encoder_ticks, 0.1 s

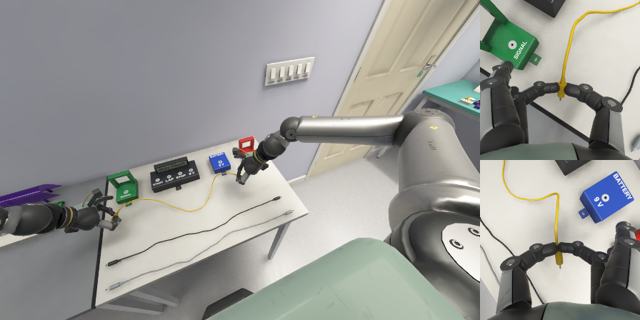R joints 81 62 -100 110 -42 -4 161, 554 -204 895, 32 44 -84, 87 -49 8, 0, tips 0 -12 129, 23 89 140, 0 4 131, -23 87 140. L joints 86 63 -110 100 -37 4 152, 577 273 865, 31 -42 -85, -88 -47 -9, 5, tips 0 15 128, 23 -78 145, 0 -8 130, -23 -79 145. Torso joints 753. Base. Camera 128 -31 1480, 63 -27 -73, -39 -92 0
2974,2756,912,3299,1568,1998,3874,0,0,-12,129,23,89,140,0,4,131,-23,87,140,3030,2767,792,3182,1628,2098,3777,5,0,15,128,23,-78,145,0,-8,130,-23,-79,145,753,0,0,2048

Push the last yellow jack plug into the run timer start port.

2921,2765,935,3321,1670,1981,3906,0,0,-3,124,23,89,140,0,-11,121,-23,86,141,2988,2791,814,3167,1707,2139,3797,0,0,6,122,23,-78,145,0,7,121,-23,-79,145,753,0,0,2048
